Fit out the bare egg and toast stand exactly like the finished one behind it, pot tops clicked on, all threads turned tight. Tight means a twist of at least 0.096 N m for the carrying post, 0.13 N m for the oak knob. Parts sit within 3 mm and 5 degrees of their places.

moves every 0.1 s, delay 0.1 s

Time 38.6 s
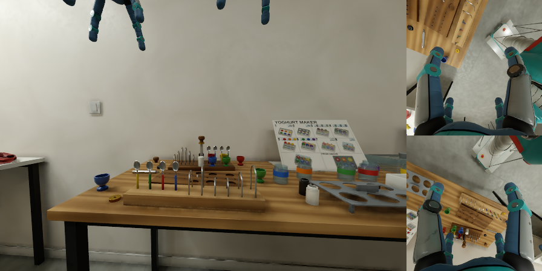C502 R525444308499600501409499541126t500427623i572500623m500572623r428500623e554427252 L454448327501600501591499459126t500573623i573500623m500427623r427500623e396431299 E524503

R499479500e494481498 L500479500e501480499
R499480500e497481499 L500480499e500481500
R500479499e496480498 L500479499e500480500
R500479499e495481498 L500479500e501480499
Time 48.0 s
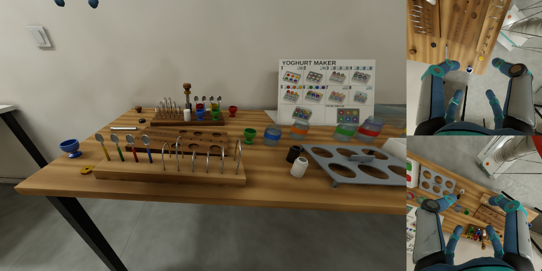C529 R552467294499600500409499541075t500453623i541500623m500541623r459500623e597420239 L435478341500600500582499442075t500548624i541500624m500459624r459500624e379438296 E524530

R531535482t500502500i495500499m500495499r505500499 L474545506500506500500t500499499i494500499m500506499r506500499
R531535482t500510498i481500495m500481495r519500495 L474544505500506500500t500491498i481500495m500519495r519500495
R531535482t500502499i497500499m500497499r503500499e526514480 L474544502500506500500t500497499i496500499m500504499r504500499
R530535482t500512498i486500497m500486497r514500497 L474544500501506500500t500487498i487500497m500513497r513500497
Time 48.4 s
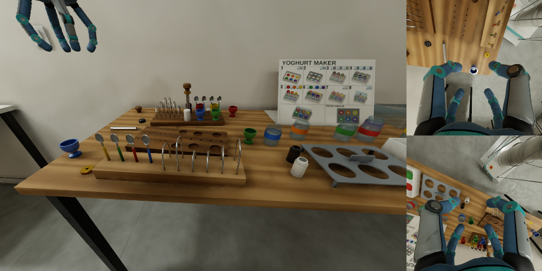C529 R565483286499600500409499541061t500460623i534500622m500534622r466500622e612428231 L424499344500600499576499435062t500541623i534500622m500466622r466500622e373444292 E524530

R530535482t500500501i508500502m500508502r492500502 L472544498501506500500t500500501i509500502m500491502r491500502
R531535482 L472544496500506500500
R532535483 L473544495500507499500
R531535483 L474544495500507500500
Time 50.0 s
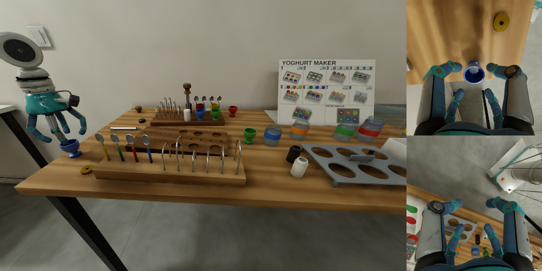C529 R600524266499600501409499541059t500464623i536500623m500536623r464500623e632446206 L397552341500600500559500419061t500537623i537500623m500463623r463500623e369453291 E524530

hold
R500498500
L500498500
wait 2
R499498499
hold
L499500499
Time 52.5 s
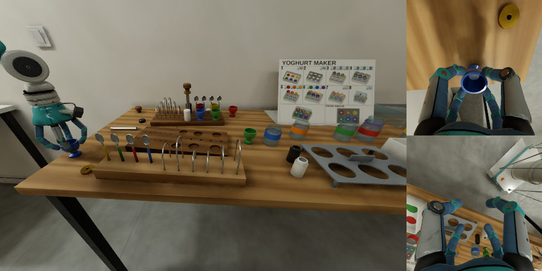C529 R600524266499600501409499541059t500464623i536500623m500536623r464500623e632446206 L396560341500600500559500419041t500527623i527500623m500473623r473500623e371456295 E524530

hold
Lr521500491
hold
hold
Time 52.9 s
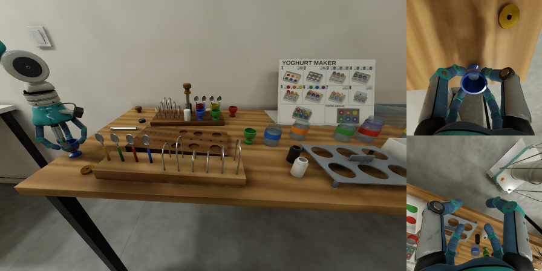C529 R600524266499600501409499541059t500464623i536500623m500536623r464500623e632446206 L396560341500600500559500419039t500526623i527500622m500473622r474500622e371456295 E524530

L500493499
L501487499
L507480500
L515477500
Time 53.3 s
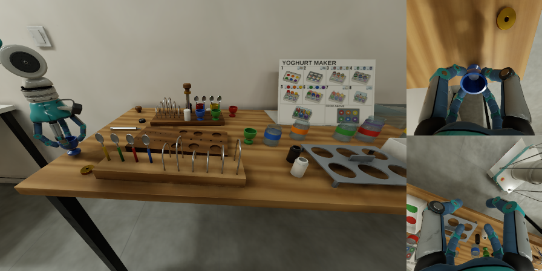C529 R600524266499600501409499541059t500464623i536500623m500536623r464500623e632446206 L397557341500600500559500419039t500526623i527500622m500473622r474500622e370455294 E524530

L530479501
L542484502
L548489502
L549493502e522498525
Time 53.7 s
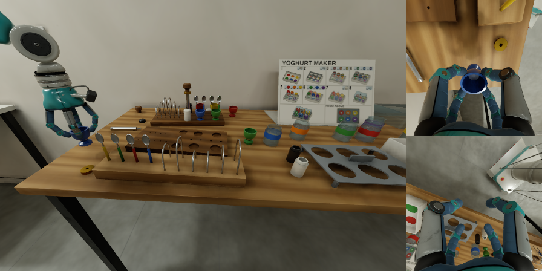C529 R600524266499600501409499541059t500464623i536500623m500536623r464500623e632446206 L411549342500600500559500419039t500526623i527500622m500473622r474500622e372454295 E524530

L550496502e525499527
L550497502
L550498502
L550498503
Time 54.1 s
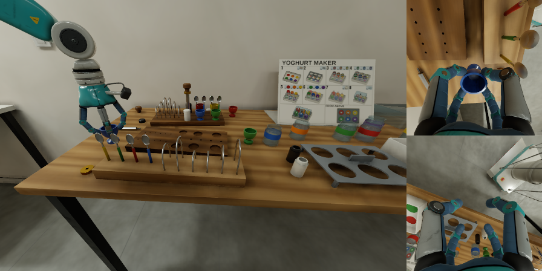C529 R600524266499600501409499541059t500464623i536500623m500536623r464500623e632446206 L433548343500600500559500419039t500526623i527500622m500473622r474500622e382454306 E524530

L550498503
L550498502e537502523
L550499502
L550498502501501500500
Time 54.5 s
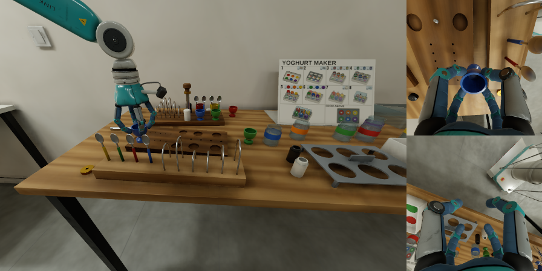C529 R600524266499600501409499541059t500464623i536500623m500536623r464500623e632446206 L455548344500600499559499419039t500526623i527500622m500473622r474500622e397455317 E524530

L550499502
L550499502
L549500502
L547501502
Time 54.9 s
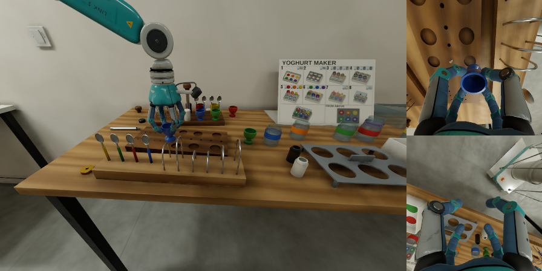C529 R600524266499600501409499541059t500464623i536500623m500536623r464500623e632446206 L477548345500600500558500419039t500526623i527500622m500473622r474500622e415458324 E524530

L539503501e536506505
L529505500
L516506500
L505506500
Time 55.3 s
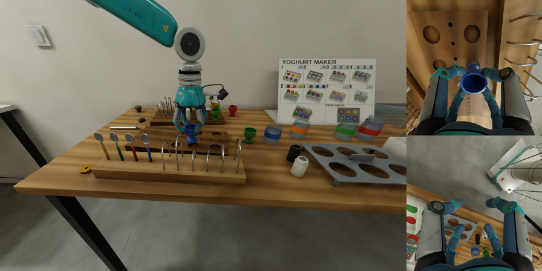C529 R600523266499600501409499541059t500464623i536500623m500536623r464500623e632446206 L493550345500600499558499419039t500526623i527500622m500473622r474500622e430461326 E524530

hold
R500499499
L500498499
hold
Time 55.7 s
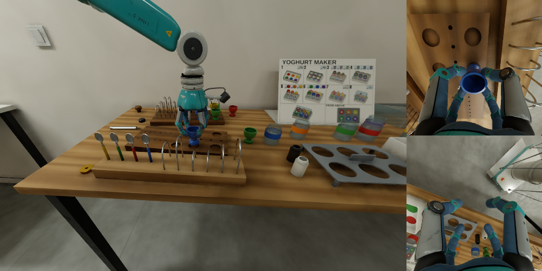C529 R600523266499600501409499541059t500464623i536500623m500536623r464500623e632446206 L493552345500600500558500419039t500526623i527500622m500473622r474500622e432462327 E524530

hold
L500500500i478499491m501522490r521499491
L499502500i478499491m501522490r521499491
L498504500i478499491m501522490r521499491
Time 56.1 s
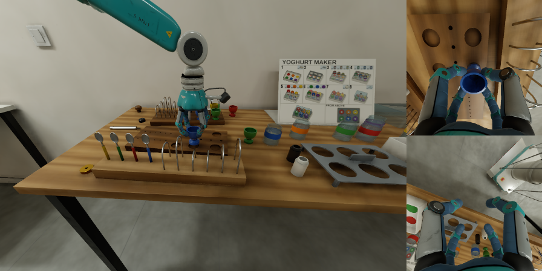C529 R600523266499600501409499541059t500464623i536500623m500536623r464500623e632446206 L493552345500600500558500419039t500526623i527500622m500473622r474500622e432463327 E524530

L498504500i478499490m501522490r521499491
L499503499i478499490m501522490r521499491
L500502499i478499490m501522490r521499491
L500502499i478498490m501522490r521498491
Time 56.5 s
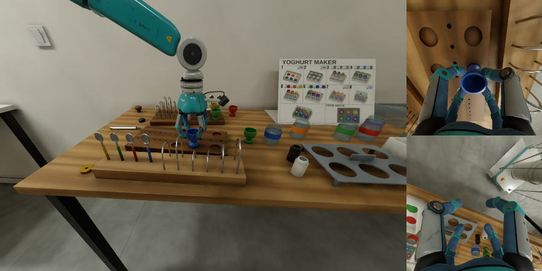C529 R600523266499600501409499541059t500464623i536500623m500536623r464500623e632446206 L493554345500600500558499419039t500526623i527500622m500473622r474500622e432464327 E524530

L499502499i478498490m501522490r521498491
L499502499i478498490m501522490r521498491
L500502500i478498490m501522490r521498491
L500502500i478498490m501522490r521498491
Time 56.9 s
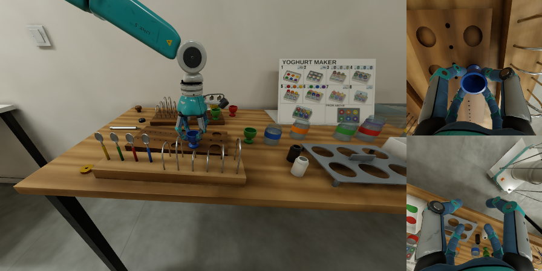C529 R600523266499600501409499541059t500464623i536500623m500536623r464500623e632446206 L493556345500600500558499419039t500526623i527500622m500473622r474500622e433465327 E524530

L500502499i478498490m501522490r521498491
Li478498490m501522490r521498491
Li478498491m501523490r521498491
Li478498491m501523490r521498491
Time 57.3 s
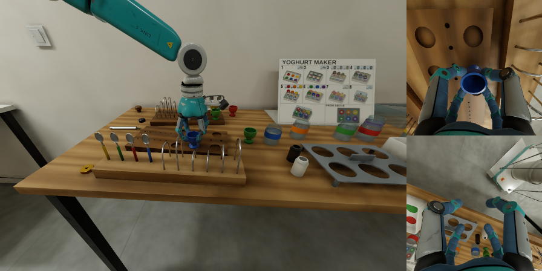C529 R600523266499600501409499541059t500464623i536500623m500536623r464500623e632446206 L493557346500600500558500419039t500526622i527500622m500473622r474500622e433466327 E524530

Li478498491m501523490r521498491
Lt500489496i483499494m501517493r516499494
Lt500496498i494499498m500506498r506499498
Lt500501500i501500500m500499500r499500500
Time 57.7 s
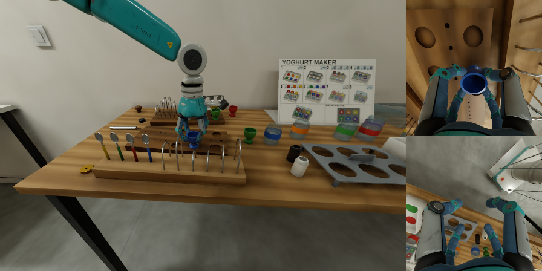C529 R600523266499600501409499541059t500464623i536500623m500536623r464500623e632446206 L493557346500600500558500419039t500526623i527500622m500473622r474500622e433466327 E524530

Lt500502500i502500500m500498500r498500500
Lt500503500i503500500m500497500r497500500
Lt500504500i504500500m500496500r496500500
Lt500507500i507500500m500493500r493500500
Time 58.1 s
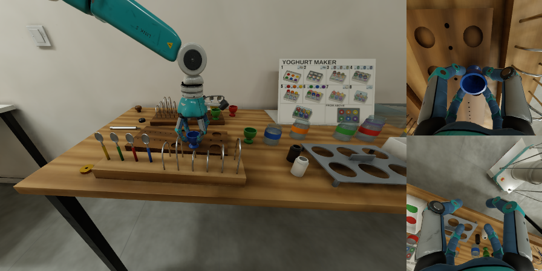C529 R600523266499600501409499541059t500464623i536500623m500536623r464500623e632446206 L493557345500600500558500419045t500529623i530500623m500470623r471500622e433466327 E524530

Lt500506500m500495500
hold
Lt500502500
hold
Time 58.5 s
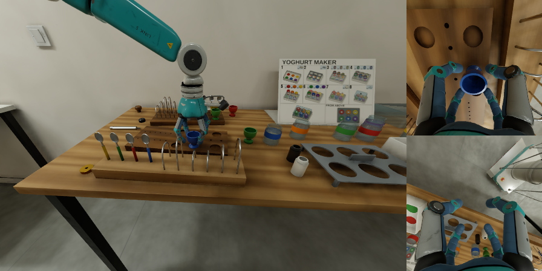C529 R600523266499600501409499541059t500464623i536500623m500536623r464500623e632446206 L493557345500600500558500419057t500535623i536500623m500465623r465500623e433466327 E524530

Lr499500501
hold
hold
L499494499
